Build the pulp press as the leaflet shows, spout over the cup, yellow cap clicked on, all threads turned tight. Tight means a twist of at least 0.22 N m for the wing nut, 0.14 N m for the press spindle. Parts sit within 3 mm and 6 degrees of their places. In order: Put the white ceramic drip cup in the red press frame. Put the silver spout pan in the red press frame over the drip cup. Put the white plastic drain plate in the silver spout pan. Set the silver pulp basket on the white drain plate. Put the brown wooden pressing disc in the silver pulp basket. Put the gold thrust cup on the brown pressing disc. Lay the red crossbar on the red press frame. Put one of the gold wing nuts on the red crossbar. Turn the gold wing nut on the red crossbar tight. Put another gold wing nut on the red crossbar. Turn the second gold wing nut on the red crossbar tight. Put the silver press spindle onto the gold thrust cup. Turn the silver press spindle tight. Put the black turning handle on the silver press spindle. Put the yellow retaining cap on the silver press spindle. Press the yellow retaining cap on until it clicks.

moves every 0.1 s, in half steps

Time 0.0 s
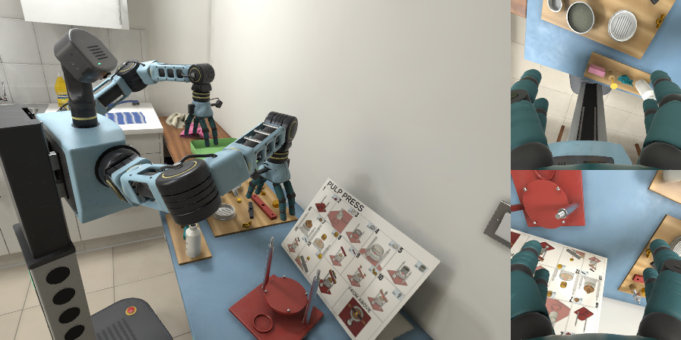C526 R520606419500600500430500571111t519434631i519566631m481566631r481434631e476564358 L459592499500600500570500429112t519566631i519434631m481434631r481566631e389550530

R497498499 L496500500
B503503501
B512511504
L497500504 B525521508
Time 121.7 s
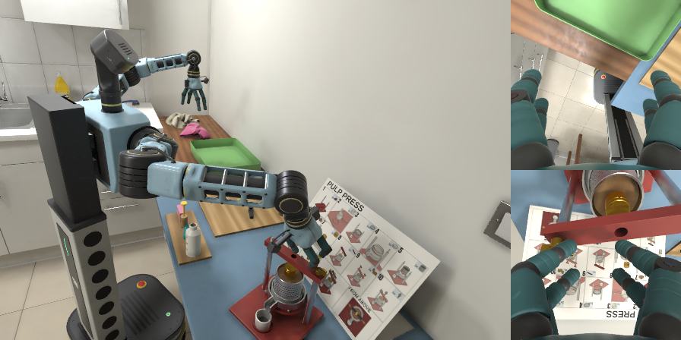C526 R544618386537589526442500581039t519472631i519528631m481528631r481473631e448571382 L432592607500600500575500434112t519566631i519434631m481434631r481566631e361558586

R507498514
R509498513t499502499
R512498510t499501500
R513500509
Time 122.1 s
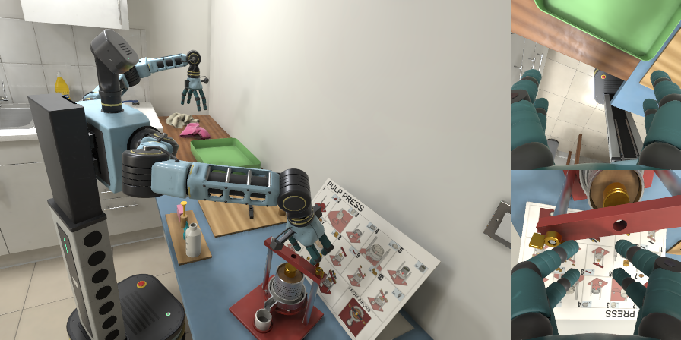C526 R546618388537589526442500581037t519474631i519528631m481528631r481473631e449570383 L432592607500600500575500434112t519566631i519434631m481434631r481566631e361558586

R513500507t499499500
R514500506
R513498503t499498500
R513498500
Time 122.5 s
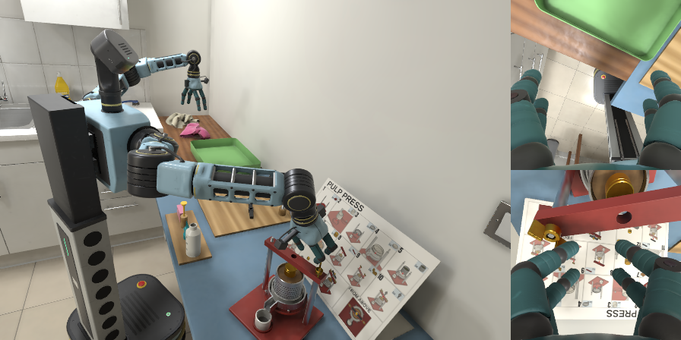C526 R548618389537589526442500581037t518475630i519528631m481528631r481473631e452571383 L432592607500600500575500434112t519566631i519434631m481434631r481566631e362558586

R513498500t500497501
R514498497t500496501
R513500494
R513500491t500496501
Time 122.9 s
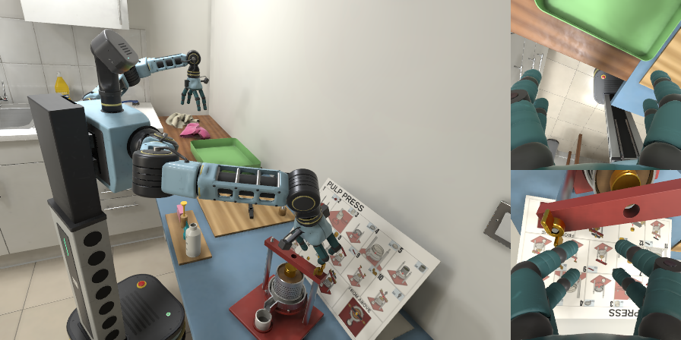C526 R550618388537589526442500581038t518474631i519528631m481528631r481473631e454571384 L432592607500600500575500434112t519566631i519434631m481434631r481566631e361558586

R511500490
R510500488t501496501
R508500485
R507500483t501496500e513512500
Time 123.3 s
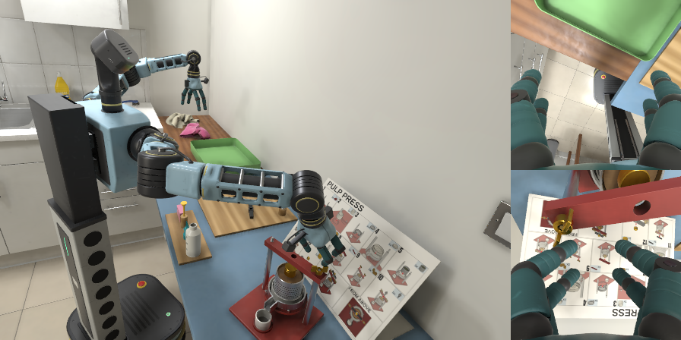C526 R552618387537589526442500581039t519473631i519528631m481528631r481473631e456571384 L432592607500600500575500434112t519566631i519434631m481434631r481566631e361558586

R504500482
R502500481
R498500483
R496500482
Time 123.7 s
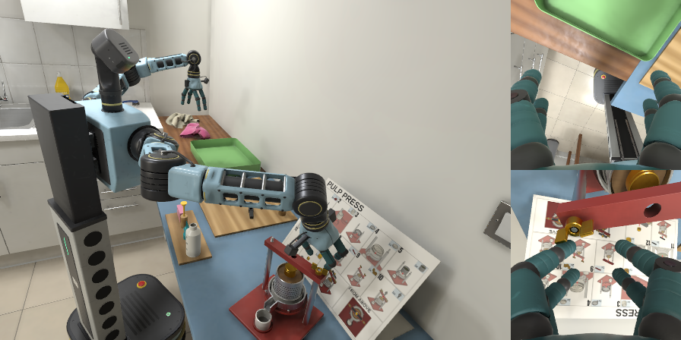C526 R553618384537589527441500581040t519471631i519528631m481528631r481473631e458573384 L432592607500600500575500434112t519566631i519434631m481434631r481566631e361558586

R495500485
hold
Rt499498501
hold
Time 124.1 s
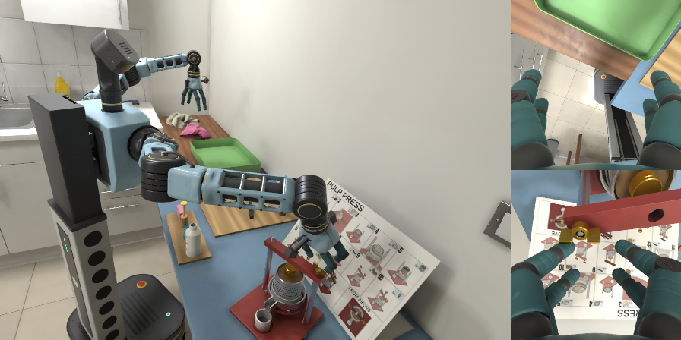C526 R553618383537589526441500581042t518470632i519528631m481528631r481473631e458573384 L432592607500600500575500434112t519566631i519434631m481434631r481566631e361558586

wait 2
R494498496t501500500
R492498493
R489498487t501501499
R487498487
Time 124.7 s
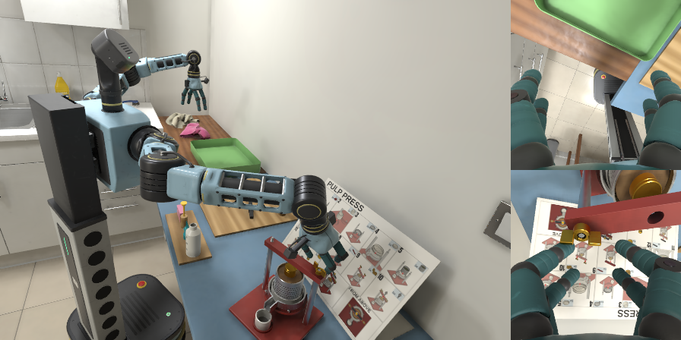C526 R552618382537589526441500581041t519470632i519528631m481528631r481473631e457573384 L432592607500600500575500434112t519566631i519434631m481434631r481566631e361558586

R485498487t500501499
R483498488
R482498491t500501500
R482498491
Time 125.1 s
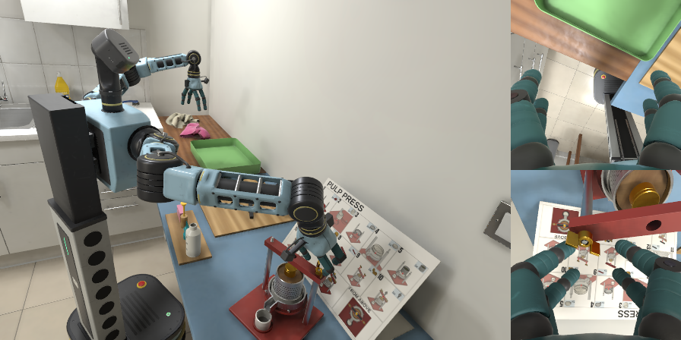C526 R551618380537589526441500581040t518471631i519528631m481528631r481473631e456573383 L432592607500600500575500434112t519566631i519434631m481434631r481566631e361558586

R482498496
R480498496
R479498499
R480498501t501502500
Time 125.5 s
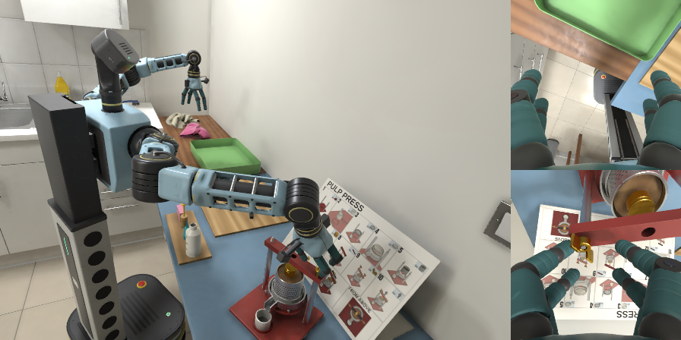C526 R548619380537589526441500581041t518471631i519528631m481528631r481473631e453573383 L432592607500600500575500434112t519566631i519434631m481434631r481566631e361558586

R479498504
R480498505
R481498507t500503499
R482498509t500504499
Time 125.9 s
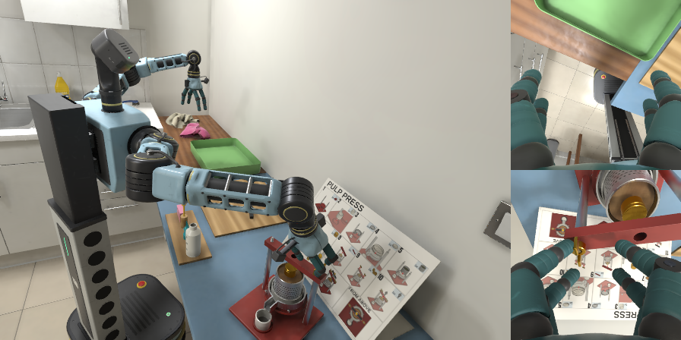C526 R546619380537589526441500581041t519470631i519528631m481528631r481473631e450572382 L432592607500600500575500434112t519566631i519434631m481434631r481566631e361558586

R485498510
R487498513
R489498514t499504500
R490498516
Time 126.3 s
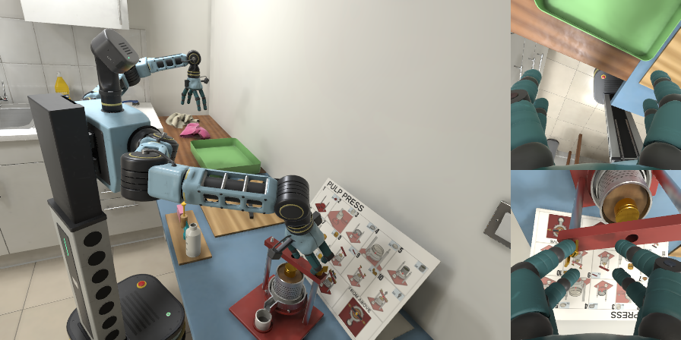C526 R544619382537589526442500581040t519471631i519528631m481528631r481473631e448572382 L432592607500600500575500434112t519566631i519434631m481434631r481566631e361558586

R493498517
R496498518
R498498519
R500498518
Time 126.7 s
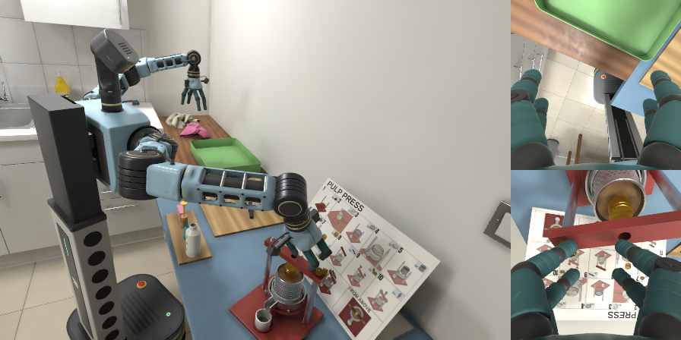C526 R544619384537589526442500581039t518473631i519528631m481528631r481473631e448571382 L432592607500600500575500434112t519566631i519434631m481434631r481566631e361558586

R504498516
R505498515
R507498514
R509498513
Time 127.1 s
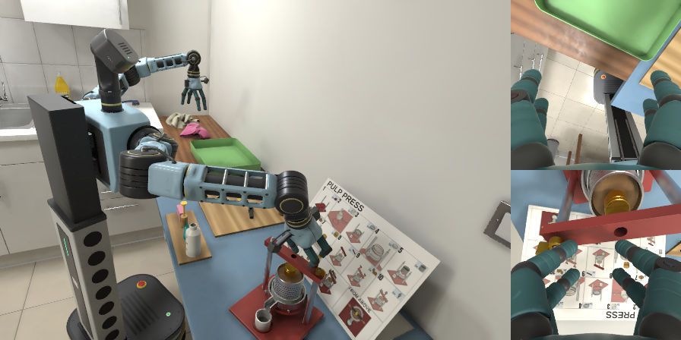C526 R544619386537589526442500581038t518473631i519528631m481528631r481473631e448571382 L432592607500600500575500434112t519566631i519434631m481434631r481566631e361558586

R510498511t500501500
R512498510
R511498508t500499500
R513498507
